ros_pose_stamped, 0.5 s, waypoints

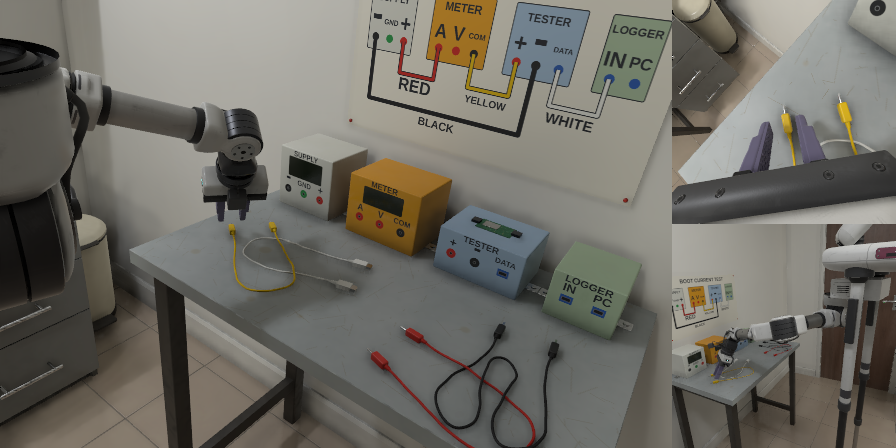R 697 407 46, 22 45 -87, 90 -44 0, 30. Base. Camera 202 -355 500, 64 62 -46, 72 -68 9
pose: {position: {x: 0.6974, y: 0.4069, z: 0.0457}, orientation: {x: -0.821, y: -0.509, z: -0.219, w: 0.137}}
gripper: {position: 0.0300}
base: {forward: 0.0000, left: 0.0000, turn_left: 0.000}

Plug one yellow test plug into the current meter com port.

pose: {position: {x: 0.7016, y: 0.4094, z: 0.0190}, orientation: {x: -0.824, y: -0.504, z: -0.217, w: 0.139}}
